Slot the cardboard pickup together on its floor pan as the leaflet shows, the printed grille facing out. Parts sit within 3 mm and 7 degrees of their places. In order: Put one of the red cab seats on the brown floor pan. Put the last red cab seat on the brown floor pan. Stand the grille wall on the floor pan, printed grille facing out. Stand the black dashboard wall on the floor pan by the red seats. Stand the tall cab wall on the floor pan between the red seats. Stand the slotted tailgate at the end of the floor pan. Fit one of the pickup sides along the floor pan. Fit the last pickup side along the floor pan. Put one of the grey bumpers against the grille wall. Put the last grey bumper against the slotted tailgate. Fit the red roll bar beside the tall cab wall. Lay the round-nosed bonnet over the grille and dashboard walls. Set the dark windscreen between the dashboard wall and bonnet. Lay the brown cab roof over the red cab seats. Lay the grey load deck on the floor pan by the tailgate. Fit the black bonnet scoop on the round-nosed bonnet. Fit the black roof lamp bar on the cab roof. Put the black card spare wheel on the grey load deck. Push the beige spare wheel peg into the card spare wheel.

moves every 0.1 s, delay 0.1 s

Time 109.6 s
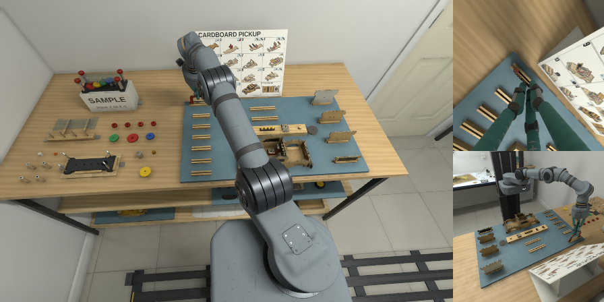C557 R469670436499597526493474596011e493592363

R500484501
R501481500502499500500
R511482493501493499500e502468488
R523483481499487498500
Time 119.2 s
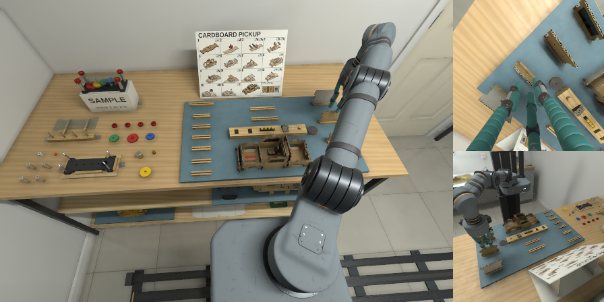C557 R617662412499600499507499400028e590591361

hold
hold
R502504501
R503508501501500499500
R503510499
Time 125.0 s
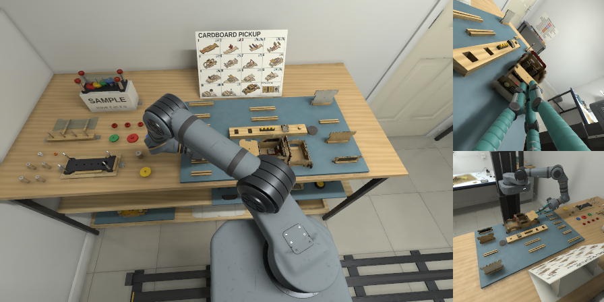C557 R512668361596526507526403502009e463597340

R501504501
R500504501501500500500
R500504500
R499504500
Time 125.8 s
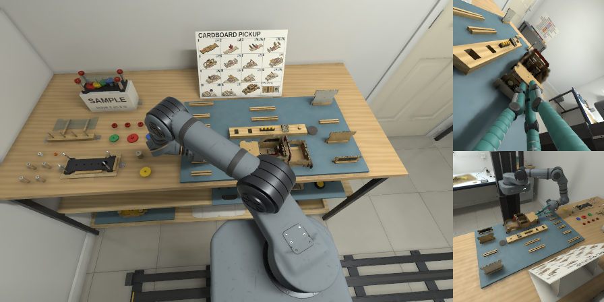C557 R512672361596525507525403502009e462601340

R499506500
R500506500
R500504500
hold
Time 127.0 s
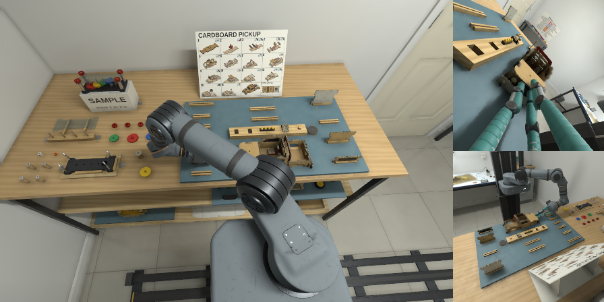C557 R511675361596526507526403502018e462603340

R491500499
R488497499
R490491499500500501510
R499476500501502502500
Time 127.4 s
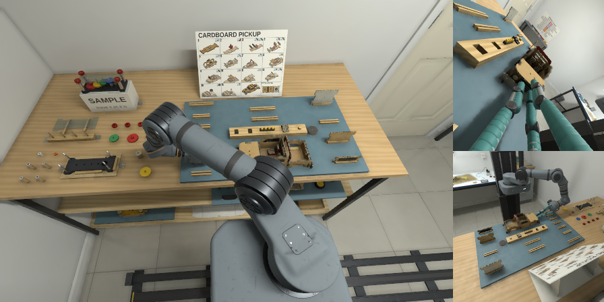C557 R507673361596527507527404502019e461602338

R511463500503504503500
R527461499506509507500
R541465498509514510500
R550474499511517512500
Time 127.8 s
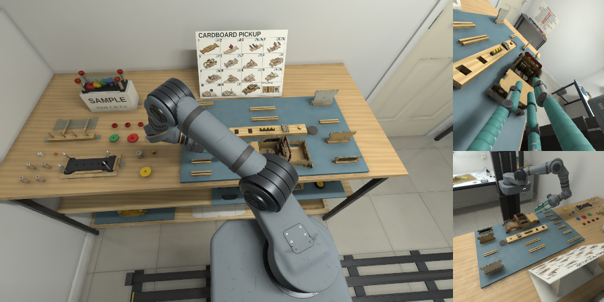C557 R518657360593537498536407489028e473580342

R552483498512518513500
R552490498512518513500e567461509
R552495499512518513500
R553499500512518514500
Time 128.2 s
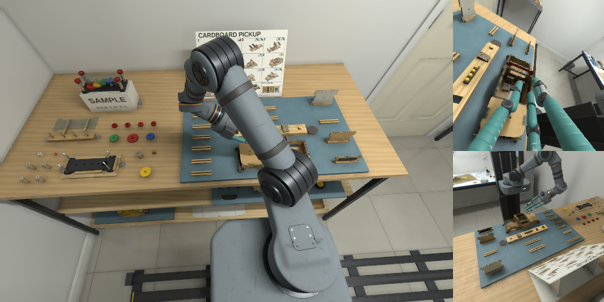C557 R541652360581557484548421462028e502561346

R552501500512518514500
R551502499512517514500
R552504500512517514500
R552506500512518513500
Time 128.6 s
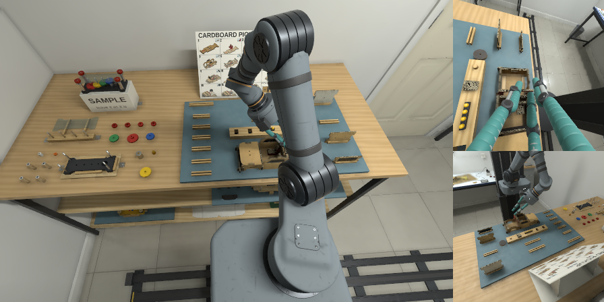C557 R564653359560576477550442436028e532550343

R552507501512518513500
R551508501512517514500
R552509501512517514500
R553511501513517514500
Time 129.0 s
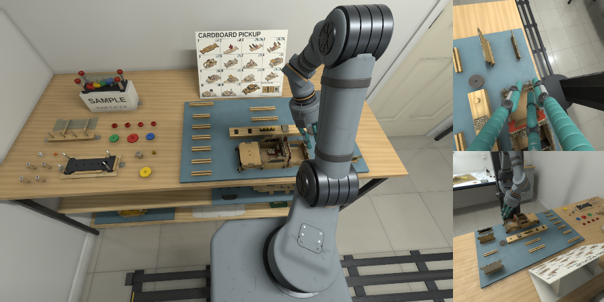C557 R587657359536591478539464415028e559546337

R552512501513517513500
R552513501512517513500
R551515501512516513500
R547516502512515512500
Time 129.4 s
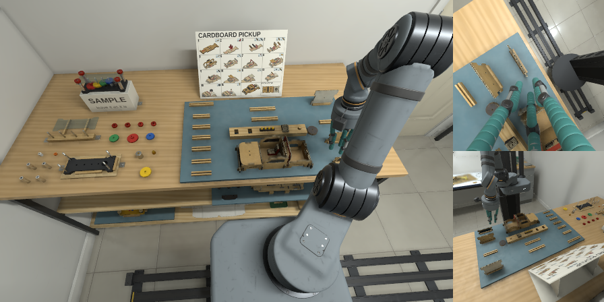C557 R609664360512599489519487403028e583548330

R540517501510512510500
R525516501507508506500
R511514501504504503500
R501508501
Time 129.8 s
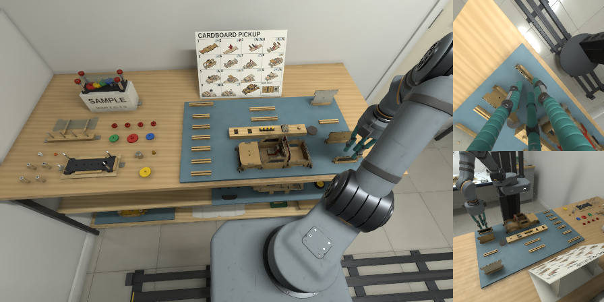C557 R621671360500600499506499400028e598554328

R499503501
hold
hold
hold
hold
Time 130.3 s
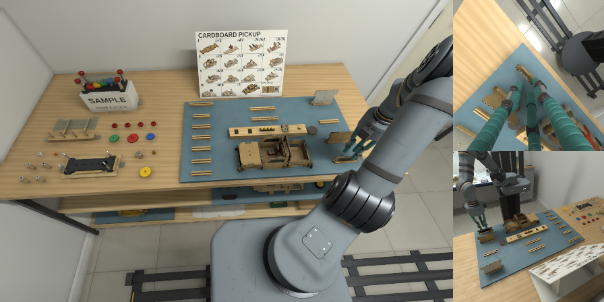C557 R621671360500600500507500400028e598554328

hold
R499505499
R498511498
R499513498
R500511498500499500500
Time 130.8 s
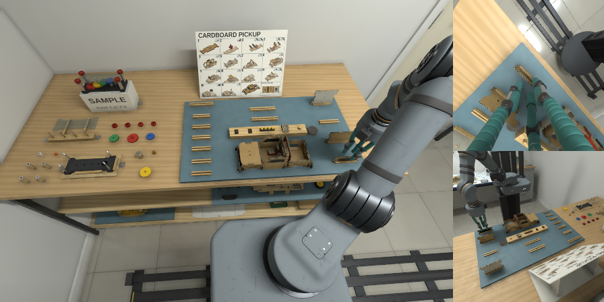C557 R621674360500600500507500400028e599555330

R500507498
R500502500500500500500
hold
R500499500500500500479
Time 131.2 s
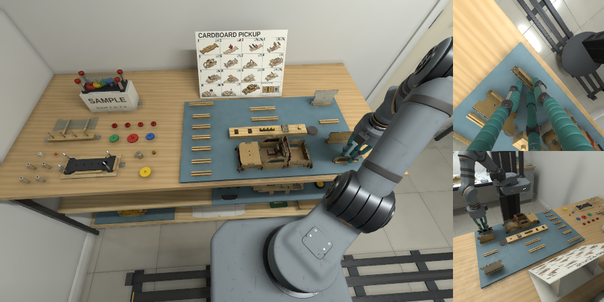C557 R621677359500600499507499400028e600556331

R500500500
hold
hold
hold
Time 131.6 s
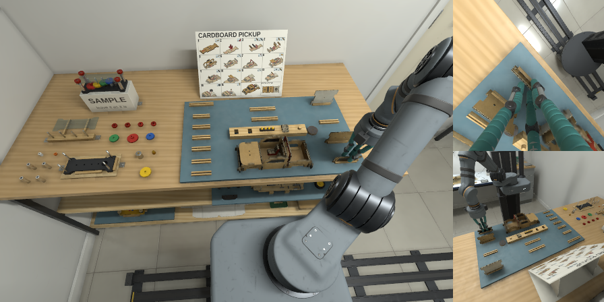C557 R621677359500600499507500400011e600556330

hold
hold
hold
R500496500
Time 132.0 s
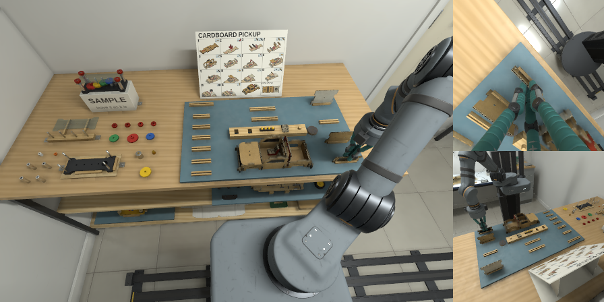C557 R621677359500600499507500400009e600556331

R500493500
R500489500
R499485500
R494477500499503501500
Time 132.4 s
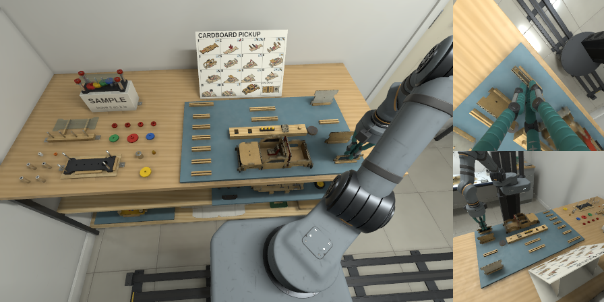C557 R621672359500600500507500400009e598554328

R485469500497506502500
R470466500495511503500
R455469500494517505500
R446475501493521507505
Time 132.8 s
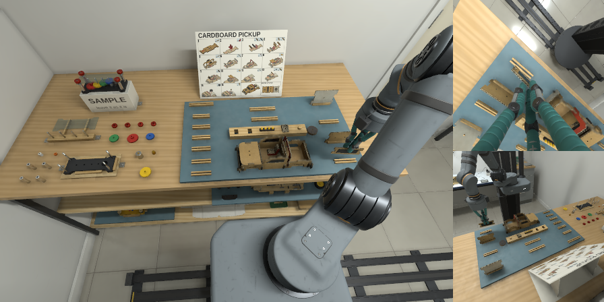C557 R609658359495600494490494401011e588547325

R442481500492523508500
R442486500491524508500
R442490500491524508500
R443493500491523509500
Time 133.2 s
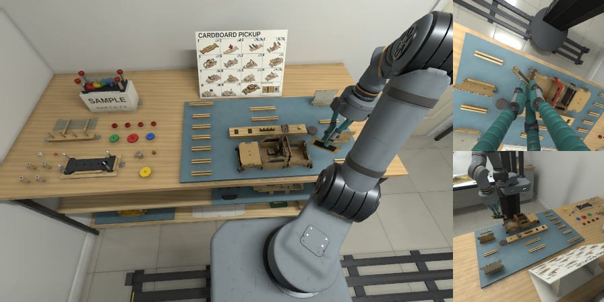C557 R584651359482597486458480411010e578544326

R444495501492523509500
R446497501492524508500
R447499501492524508500
R449502501492524508500
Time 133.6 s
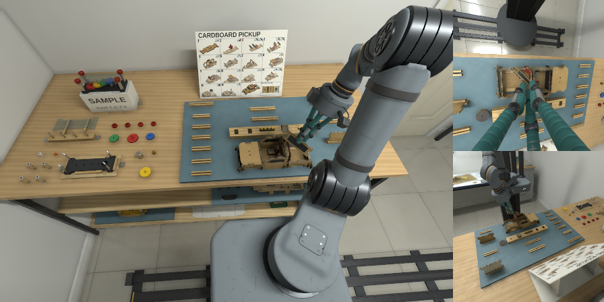C557 R557650360464592484431462438009e571543329

R451504501492523508500
R454506501492523507500
R457509502492524507500
R463514503493524507500
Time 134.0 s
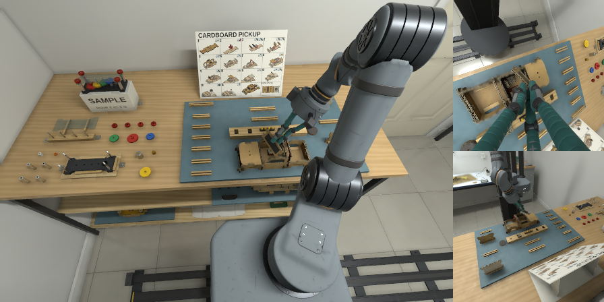C557 R539652360452587487420450467009e565544332

R472519503493522507500
R491524503495518505500
R508526503497512504500
R516520501498506502500
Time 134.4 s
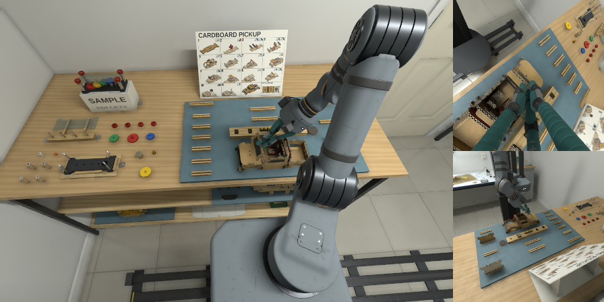C557 R534662362442581494419442493009e569549340

R514512501
R507506500
R502502500
hold
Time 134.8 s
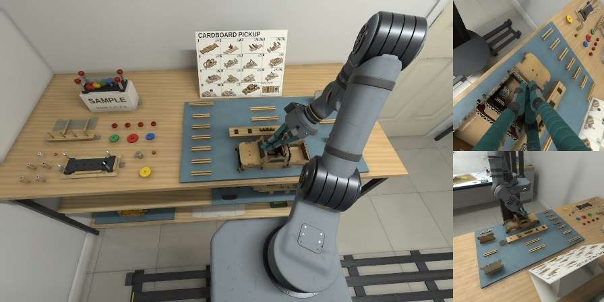C557 R537665362442581495419442494009e572551342

hold
hold
hold
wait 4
R501502500500501501500
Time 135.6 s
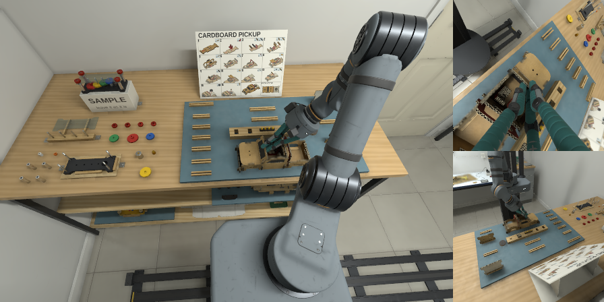C557 R537665362442581495419442494009e572551342

R502503500
R503502500
R503501500
R502502500
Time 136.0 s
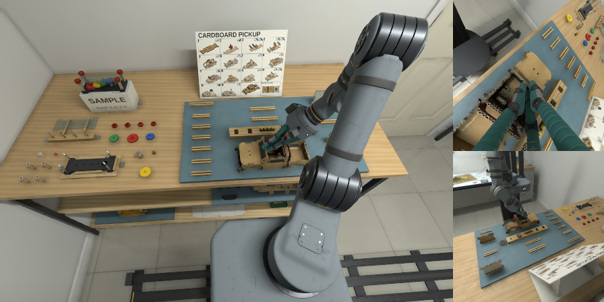C557 R538666362441581495419441495009e573552343

R503502500
R503502500
R503502500
hold
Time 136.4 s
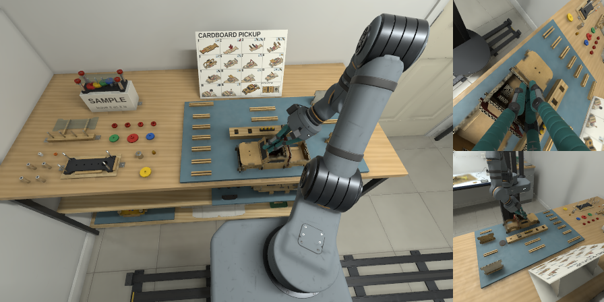C557 R539667362441581495419441495009e574553343

hold
hold
hold
R500500500500500500510
R500500500500500500509
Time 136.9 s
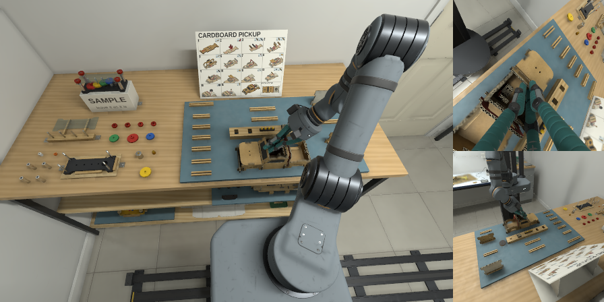C557 R540667362441581495419441495010e574553343

hold
hold
hold
hold
R502497501
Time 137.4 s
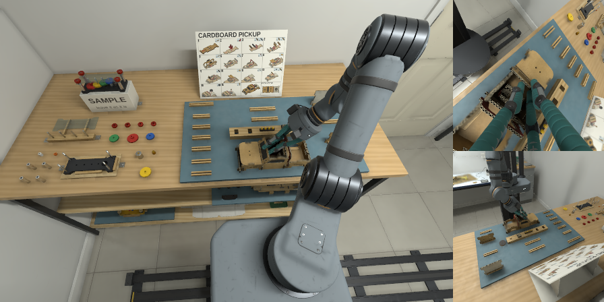C557 R540667362441581495419441495018e574553343

R505493501
R505488500
R506484500501499500510
R514480503503493499500
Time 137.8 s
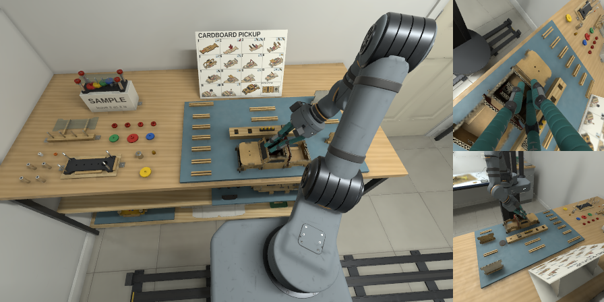C557 R542662362441581496419441494020e574550339

R524478507504486496500
R534483509506481494500
R538489510507478494500
R540494511507477493500
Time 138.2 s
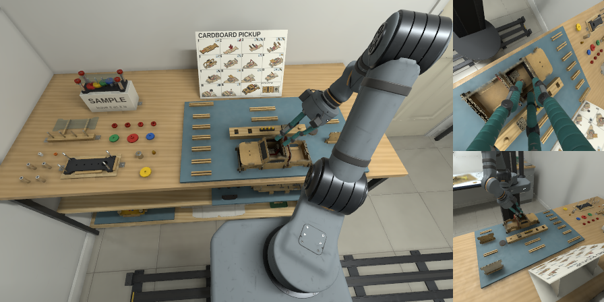C557 R555654366450586489420449468029e577549336

R541498512508477493500
R540500512508477493500
R540500511508477493500
R541501511508477493500
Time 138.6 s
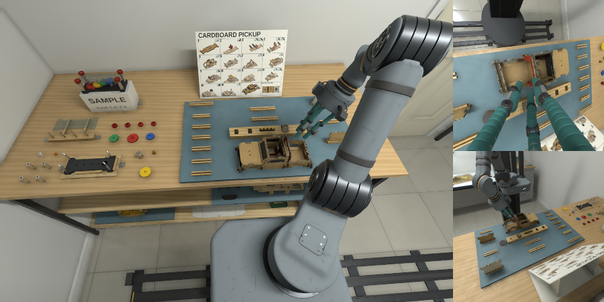C557 R573653371464592484433462436028e580552338

R540502512508477493500
R540504512508477492500
R540504512508478492500
R541504512509478493500
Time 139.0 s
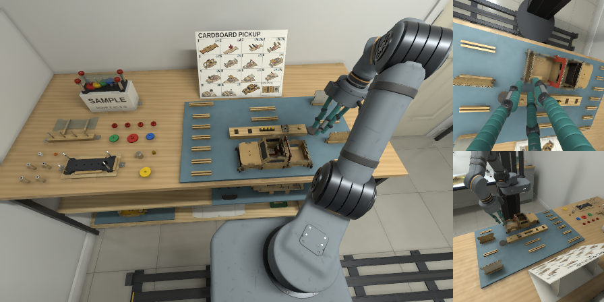C557 R591655376479597485457477413028e585555340

R541506513509477493500
R540507513508477492500
R539508513508478492500
R536510512508480493500
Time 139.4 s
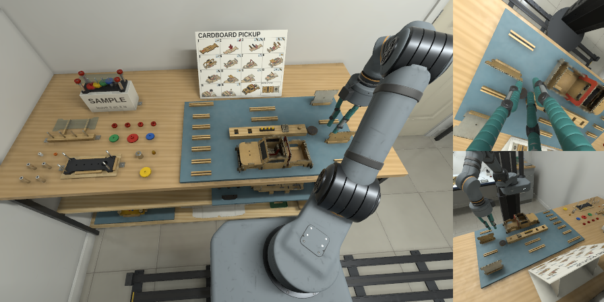C557 R609658382493599492488492401028e590558340

R531511510507483494500
R521513506505489496500
R510513504503494498500
R503509501
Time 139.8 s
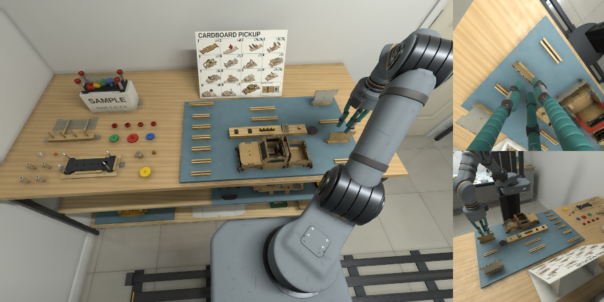C557 R619663385499600499507499400028e594561341

hold
R500500500
hold
hold
hold
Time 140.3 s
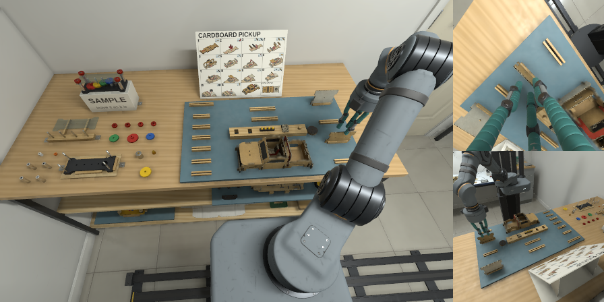C557 R619664385499600499507500400029e594561341

hold
R501504500
R502508500
R502510499
R501509497
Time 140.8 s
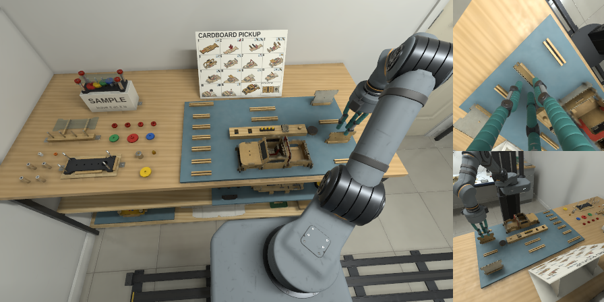C557 R619666385499600499507500400028e595562342

R500506498
hold
hold
R500499500500500500479
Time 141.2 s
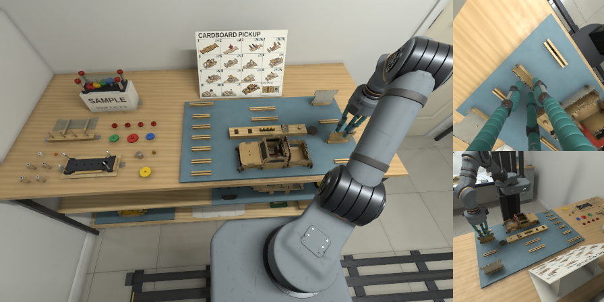C557 R619669384499600499507500400028e595563342

hold
hold
hold
hold
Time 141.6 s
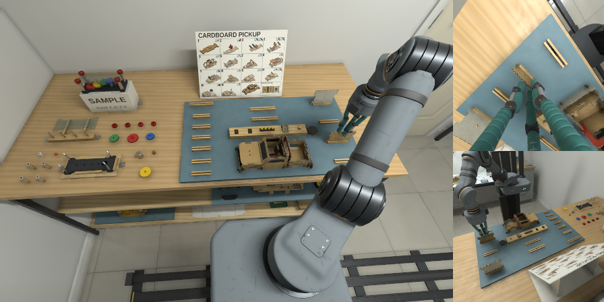C557 R619668384499600499507500400011e595563342

hold
hold
hold
R500496500
R500492500
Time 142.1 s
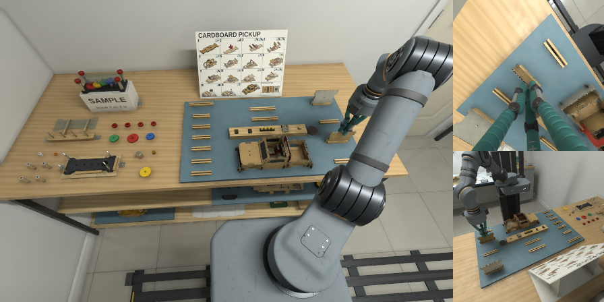C557 R619668384499600499507499400009e595562341

R500487500
R498485500499500499500
R489485497496495495500
R478486494492490491500
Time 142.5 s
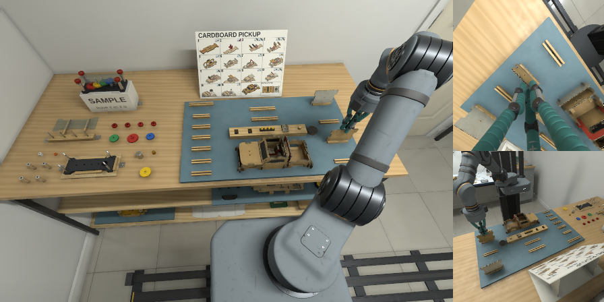C557 R619662384501600498508498400009e591559340

R468488491489486488500
R462491489487483486500
R460492488486482485500
R460493488486481484500
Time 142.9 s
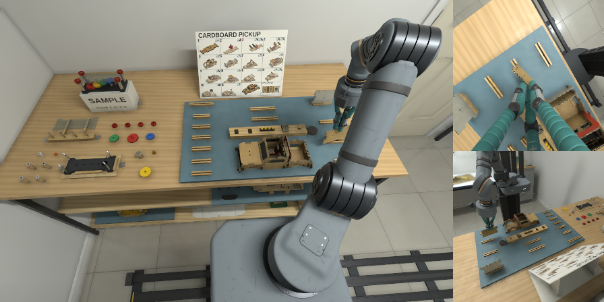C557 R605658380521597485528479406009e573554344

R460494488486481484500
R459495488486482484500
R459495488485482484500
R460495489485482485500
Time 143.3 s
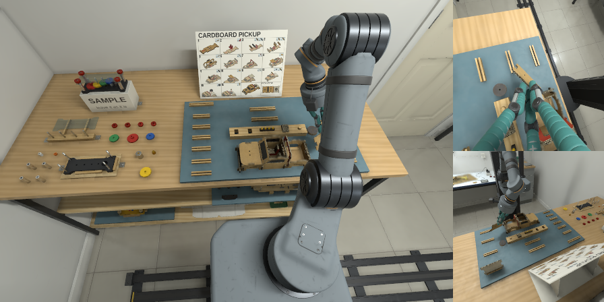C557 R588655375549584477544453423009e550554348

R460496489486482485500
R461497488486482485500
R461497489486482484500
R460497490486482484500e444521502
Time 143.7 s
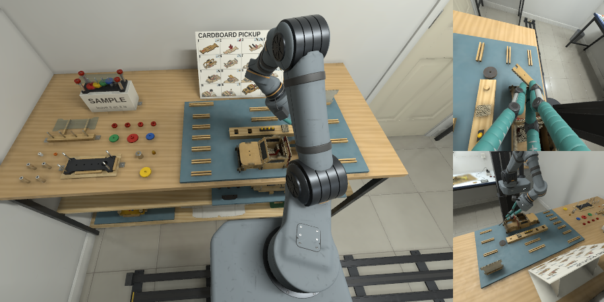C557 R570653370573565478548429449009e526560352

R460498490486482485500
R461500490487482485500
R460502490487482485500
R460503490487483486500
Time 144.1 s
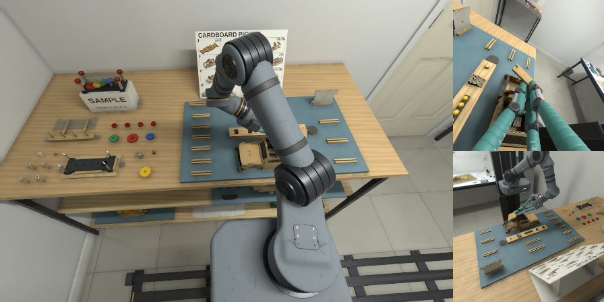C557 R552652366590542491539411478009e499571350

R465507491488485487500
R473511493490488490500
R484514496494493494500
R494514499498497498500
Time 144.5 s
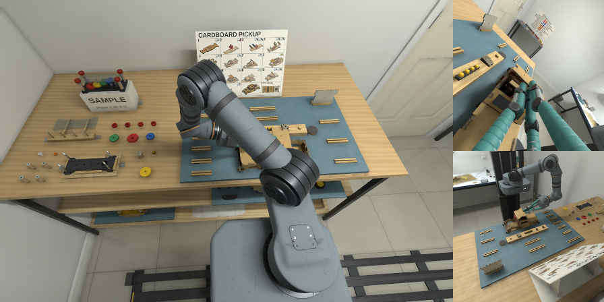C557 R539655363597524506524403501009e481583346

R500509500
hold
R500500500
hold
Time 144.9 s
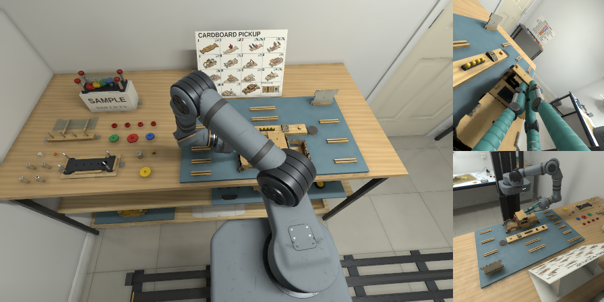C557 R538658363597523507523403502009e480585346

hold
hold
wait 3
R500501500
R501503500
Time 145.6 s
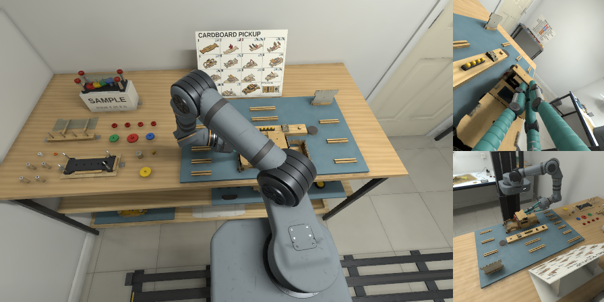C557 R538658363597524507524403502009e480585346

R502504500
R502504500
R501504500
R501504500
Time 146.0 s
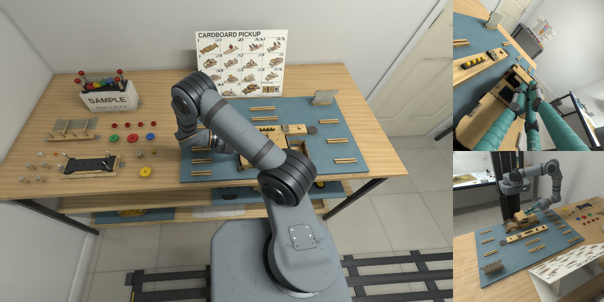C557 R539660363597523507523403502009e480587346

R501504500
R500504500
R500503500
hold
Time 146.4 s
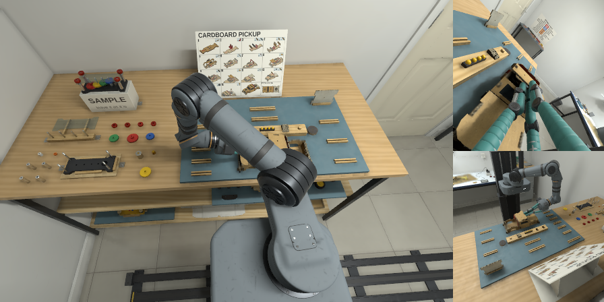C557 R539662363597524507523403502009e480588347

hold
R500500500500500500506
hold
hold
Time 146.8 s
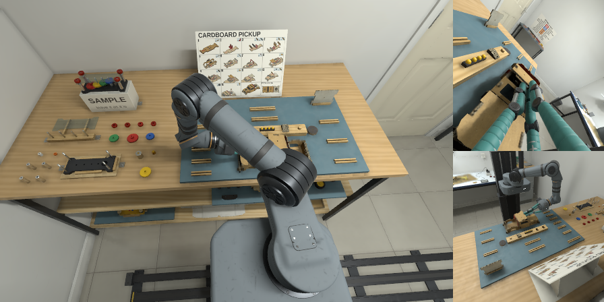C557 R539662363597523507523403502014e480588347

hold
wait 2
R496499500
R492497499
R492492499
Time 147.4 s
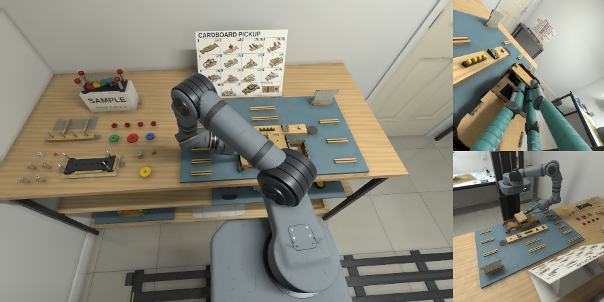C557 R538661363597523507523403502015e479588346

R495487501500500501513
R500484508503504504500
R505485516506508507500
R509490523509511510500
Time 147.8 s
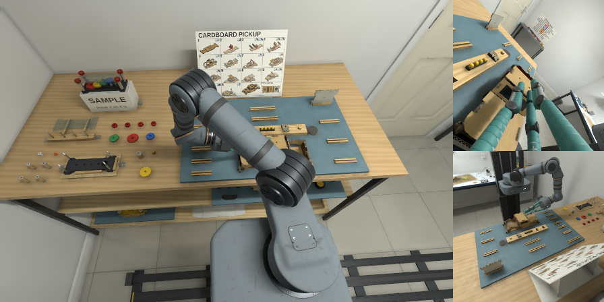C557 R536656365596528504528404497025e484580348

R510495527511513511500
R510499529512514512500
R510502530512514513500
R510504529512514513500
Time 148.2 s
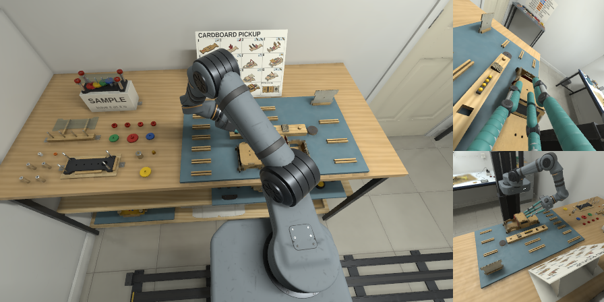C557 R540654376589545490542413475029e499574355

R510505528512513513500
R509505526510511511500
R507505522509510509500
R504506516507507507500
